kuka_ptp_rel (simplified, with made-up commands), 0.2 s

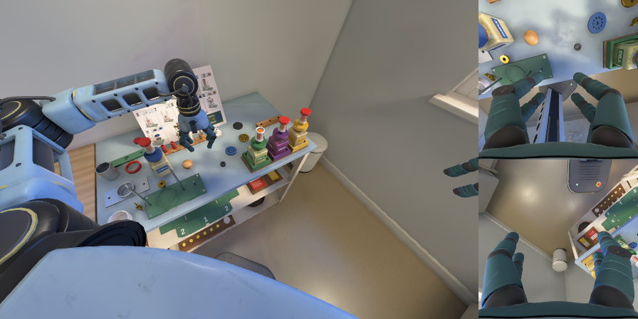R joints -1 110 31 117 -58 106 127, 341 -335 413, 0 0 -100, 0 100 0, 112, tips 19 -66 131, 19 66 131, -19 66 131, -19 -66 131. L joints 83 66 -80 115 -91 95 -9, 429 266 222, 0 0 -100, 53 -85 0, 43, tips 19 30 131, 19 -30 131, -19 -30 131, -19 29 131. Torso joints 762. Base. Head 18 54. Camera 120 23 633, 56 18 -81, 31 -95 0

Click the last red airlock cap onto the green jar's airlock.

R: PTP_REL {A1 -0.10, A2 0.10, A3 0.01, A4 -0.06, A5 0.02, A6 -0.08, A7 -0.04}
L: PTP_REL {A1 -0.01, A2 -0.05, A3 -0.01, A4 -0.10, A5 -0.01, A6 -0.01, A7 -0.06}
L: GRIP(43.3)
SET_base({forward -26.2, left 47.3, turn_left -4.30})
